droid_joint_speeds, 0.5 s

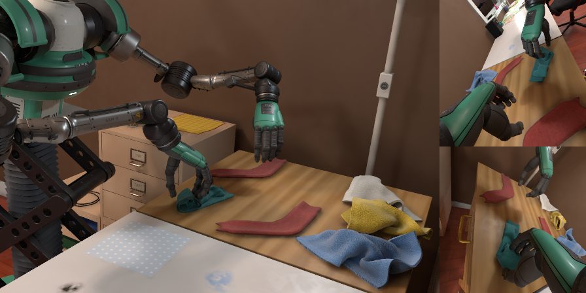R joints 62 54 -73 122 48 -59 29, 448 -87 214, -4 -4 -100, 77 63 -6, 40, tips 15 19 124, 21 74 125, 4 75 125, -13 75 122, -28 77 109. L joints 59 28 -37 78 74 -81 -48, 586 113 263, 1 0 -100, -25 97 0, 42, tips 15 -18 124, 21 -75 125, 4 -75 126, -13 -76 122, -27 -78 109. Torso joints 200. Base. Camera 748 -1023 670, -22 92 -33, 97 25 7

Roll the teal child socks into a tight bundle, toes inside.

[-0.41, 0.28, 0.08, 0.17, -0.71, 0.69, 0.33, 0.50, 0.000, -0.005, 0.000, 0.000, 0.007, 0.000, 0.000, 0.005, 0.000, 0.000, 0.005, 0.000, 0.000, 0.007, 0.000, 0.00, 0.00, 0.00, 0.00, 0.00, 0.00, 0.00, 0.56, 0.000, 0.000, 0.000, 0.000, 0.000, 0.000, 0.000, 0.000, 0.000, 0.000, 0.000, 0.000, 0.000, 0.000, 0.000, 0.000, 0.000, 0.000, 0.000]
